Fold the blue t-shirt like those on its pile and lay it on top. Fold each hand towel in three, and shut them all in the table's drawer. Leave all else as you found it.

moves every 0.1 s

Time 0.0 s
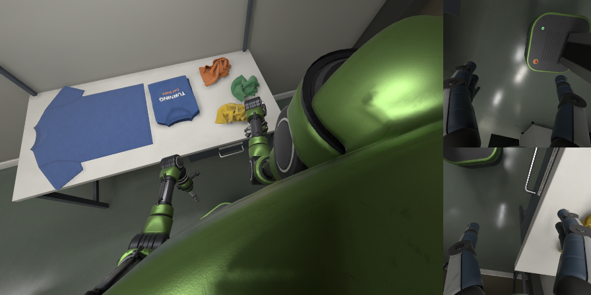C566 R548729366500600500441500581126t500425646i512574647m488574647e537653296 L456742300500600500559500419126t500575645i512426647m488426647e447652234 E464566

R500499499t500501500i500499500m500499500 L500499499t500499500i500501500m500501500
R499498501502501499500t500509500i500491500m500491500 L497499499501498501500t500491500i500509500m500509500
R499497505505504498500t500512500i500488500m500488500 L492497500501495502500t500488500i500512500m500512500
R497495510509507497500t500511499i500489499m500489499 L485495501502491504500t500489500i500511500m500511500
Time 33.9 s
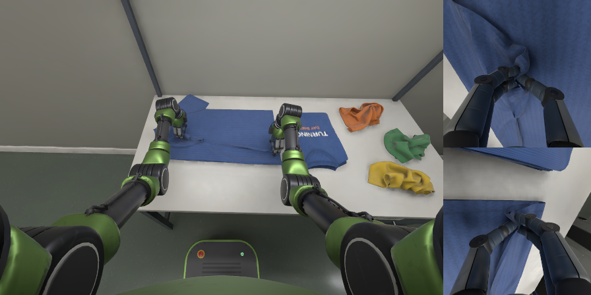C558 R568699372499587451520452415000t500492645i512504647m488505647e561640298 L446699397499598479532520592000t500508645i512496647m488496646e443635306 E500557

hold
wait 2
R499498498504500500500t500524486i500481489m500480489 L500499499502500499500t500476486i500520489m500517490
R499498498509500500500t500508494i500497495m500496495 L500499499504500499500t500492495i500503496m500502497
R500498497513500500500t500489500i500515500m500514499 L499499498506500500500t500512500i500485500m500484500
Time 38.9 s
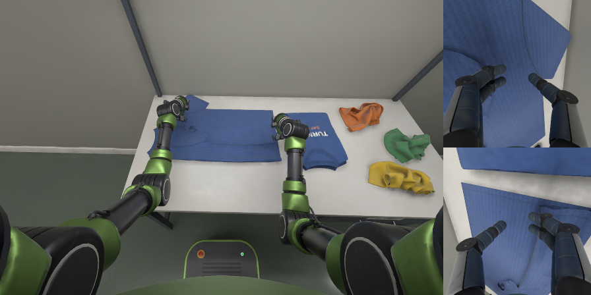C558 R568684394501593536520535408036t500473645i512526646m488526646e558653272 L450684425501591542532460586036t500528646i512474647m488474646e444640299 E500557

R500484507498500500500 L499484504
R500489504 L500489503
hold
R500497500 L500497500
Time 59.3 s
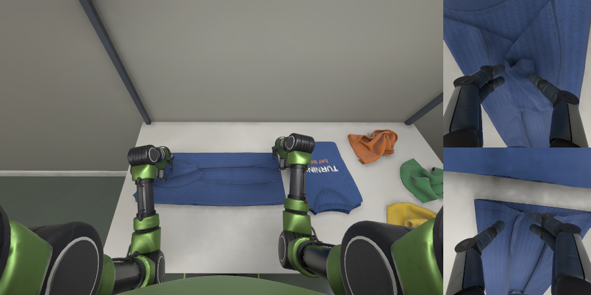C558 R566692353501600492523492403040t500471645i512528646m488528646e556656258 L437690341494600494536507593040t500529645i512472647m488472646e444657245 E500557

R501471501 L495470521508518511500
R501474501502499499500 L495473519508519513500
R500478500502499499500 L496475518508518513500
R500481500 L496478517507518514500
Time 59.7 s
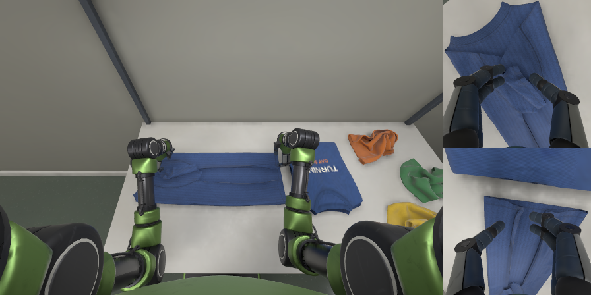C558 R567684354502600495524494403041t500470645i512528646m488528646e557656259 L435681349480598507555506584041t500529645i512472647m488471646e443657250 E500557

R500484499501499499500 L497479516506518514500
R501486499 L498481515506519514500
R500488498 L499482515506519514500
R500490498500499500500 L500483514505519514500
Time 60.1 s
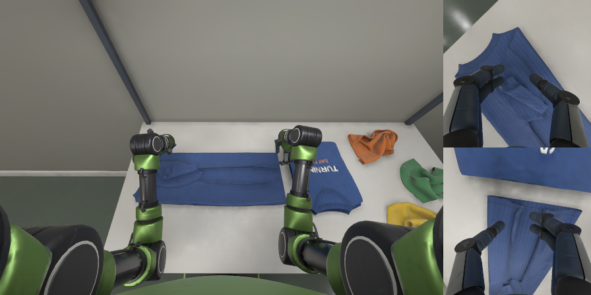C558 R567679353503600495525495403041t500470645i512528646m488528646e557656260 L434675354467592519570511570041t500529645i512472647m488471646e443657252 E500557

R500491498 L501484514505519514500
R500492498 L502484514504519514500
R500494499 L503485514504518514500
R500495498499499500500 L503486513504518514500
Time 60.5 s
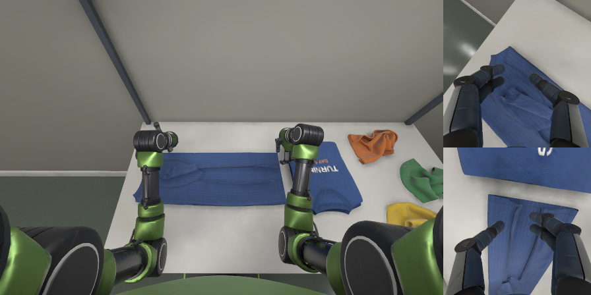C558 R567677353503600495526495403041t500470645i512528646m488528646e557656261 L434670359459586530581519556041t500529645i512472647m488471646e444657255 E500557

L503488512504518514500
R500497499499499500500 L504488512504519515500
R500498499499498500500 L504488512504518515500
R499498499 L504488512504518516500
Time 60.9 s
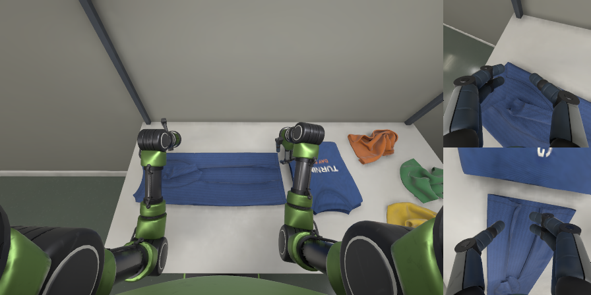C558 R567676353503600494527493404041t500470645i512528646m488528646e557656262 L435665365452575545587533537041t500529645i512472647m488471646e444657256 E500557

R499499499499498500500 L504488512503518516500
R498499500500498500500 L504487512503518516500
R499499500500497500500 L505487511503517516500
R499499500500497500500 L506487511504517516500
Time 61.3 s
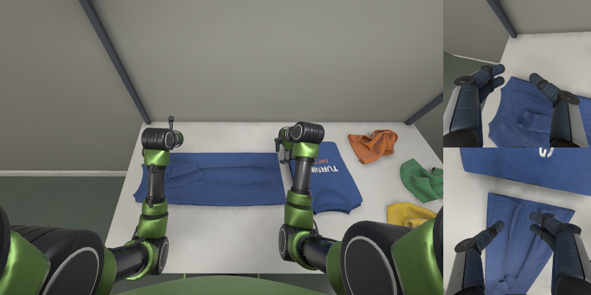C558 R566676353503600494530493405041t500470645i512528646m488528646e557656262 L437661369449564558585549521041t500529645i512472647m488471646e444657256 E500557

R499499500499497500500 L507487511503517516500
R499499500499497500500 L508488511503517516500
R498499500500497500500 L509488510503517516500
R498499500500497500500 L510488509503518516500
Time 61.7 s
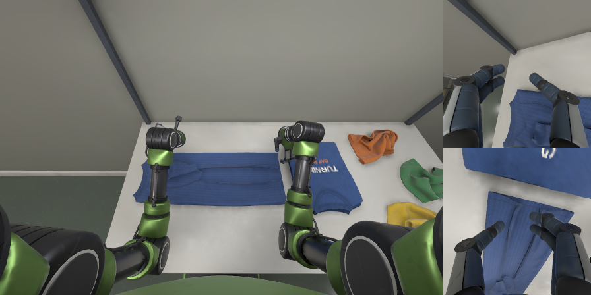C558 R566676353503600493533492406041t500470645i512528646m488528646e557655263 L440657373452552571577564506041t500529645i512472647m488471646e445657257 E500557

R498499500500497500500 L511488509503518516500
R498500500500496500500 L512488508502517516500
R498500500500496500500 L513489508502517516500
R498500500500496501500 L514489508502517517500
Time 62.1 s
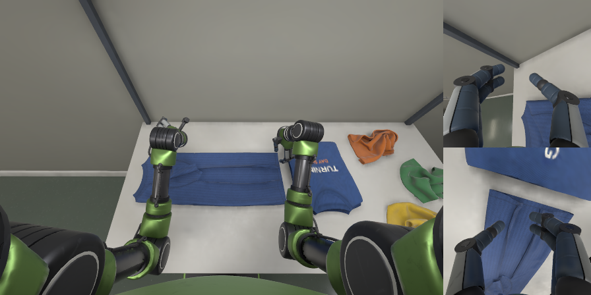C558 R565676354504600493537492408041t500470645i512528646m488528646e557655264 L444653377458541581563577493041t500529645i512472647m488471646e445657257 E500557

R499499500500497501500 L514490507502517517500
R499499500500497500500 L516490506502517517500
R498499500500497500500 L517490505502517516500
R498500500500496500500 L518491504501518516500
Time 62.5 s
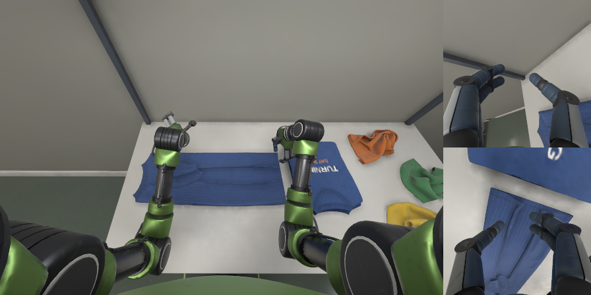C558 R565676354504600493541492409041t500470645i512528646m488528646e557655264 L450649379468532589545588484041t500529645i512472647m488471646e446656257 E500557

R498500500500496500500 L518492504501518516500
R498500501500496500500 L519493503501518516500
R498499501501496501500 L519493502501517517500
R498499501501496501500 L520494501501517517500
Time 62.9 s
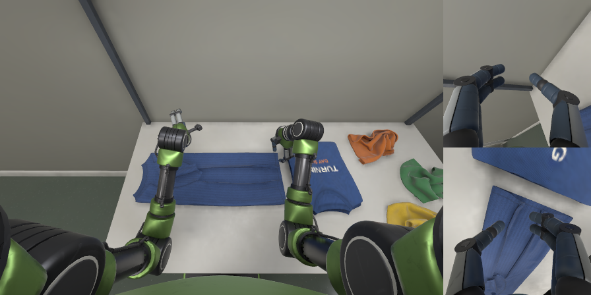C558 R564676355503600494545493411041t500470645i512528646m488528646e557655265 L457647381482526595523595478041t500529645i512472647m488471646e446656257 E500557

L520495501501517517500
R498500500500497500500 L520496500500516515500
L514497500500512511500
hold
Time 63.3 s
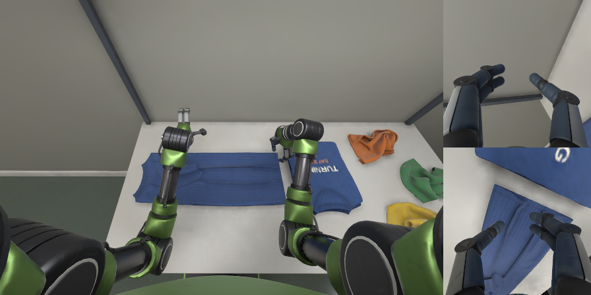C558 R564677355503600494548493413041t500470645i512528646m488528646e557655265 L463646381495524597503597476041t500529645i512472647m488471646e447656258 E500557

hold
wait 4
R500499498 L499499498
hold
hold
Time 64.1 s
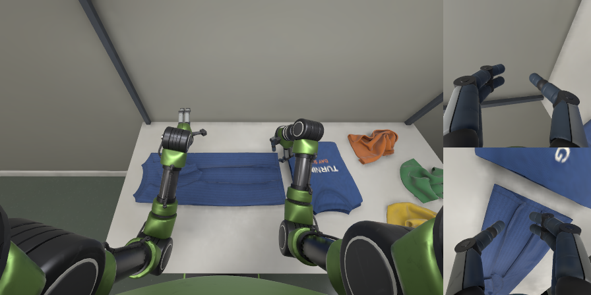C558 R564676355503600494548493413041t500470645i512528646m488528646e557655265 L463645381495524597502597476041t500529645i512472647m488471646e447656258 E500557

hold
L500499499
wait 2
R499499500500498500500 L507499498500505505500
R498499500500497500500 L515498498500511511500
R498499500500496500500 L521498497500516515500
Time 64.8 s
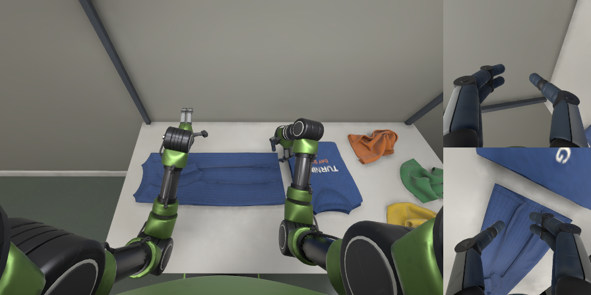C558 R564676355504600494550493414041t500470645i512528646m488528646e558655265 L466645381501524597493597476041t500529645i512472647m488471646e447656258 E500557

R498500500500497501500 L523498496500517516500
R498500501501497501500 L523499495499518516500
R498499501501497500500 L523500494499518516500
R498499501501496500500 L523501494499518516500
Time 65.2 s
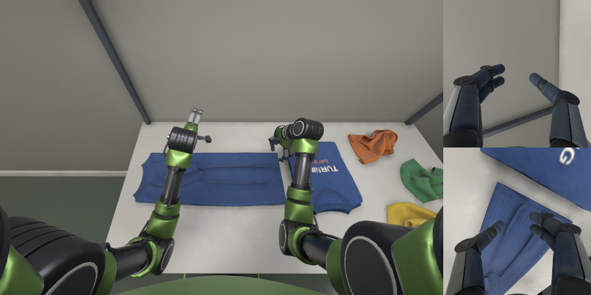C558 R563676356503600495553494416041t500470645i512528646m488528646e558655266 L474645380516526595470593480041t500529645i512472647m488471646e448656258 E500557

R498499500500496500500 L523502493499517516500
R498499500500496501500 L524502492499518516500
R498499500500496500500 L524502490499518516500
R498499500500496500500 L525503489499518516500
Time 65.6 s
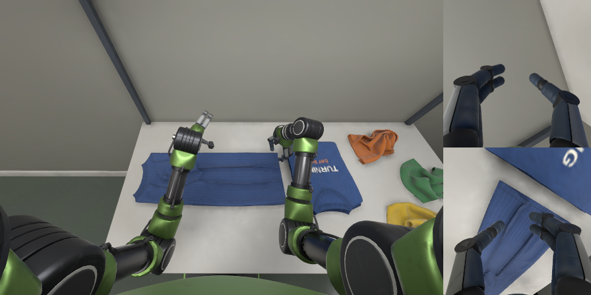C558 R562676356503600495557494418041t500470645i512528646m488528646e558655266 L483646377530532590450585487041t500529645i512472647m488471646e448656259 E500557

R498499500500496500500 L525504489499518516500
R498499501 L524506488498518516500
R498499501501497501500 L523507487498518516500
R498499501501497501500 L523508486497517516500
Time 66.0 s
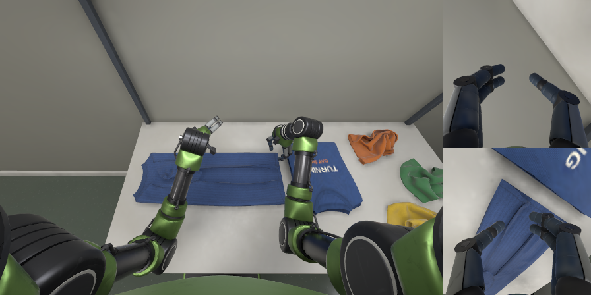C558 R562676356503600495561494421041t500470645i512528646m488528646e558654267 L491649373542540582433574498041t500529645i512472647m488471646e450656259 E500557

R498499500501496501500 L523509485497517516500
R498499500500496500500 L523510485497517516500
R498499500500496500500 L522511484497518515500
R498498501500496500500 L521511483497518515500
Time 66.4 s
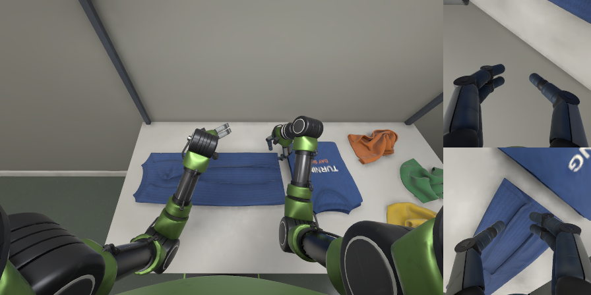C558 R561676357503600495564495423041t500470645i512528646m488528646e558654268 L500652368549551571421560511041t500529645i512472647m488471646e451656260 E500557

R498498501 L520512482496518515500
R498498501501497500500 L520512481496518516500
R498499500501496501500 L520512481496518516500
R498499500501496501500 L519512480496518516500
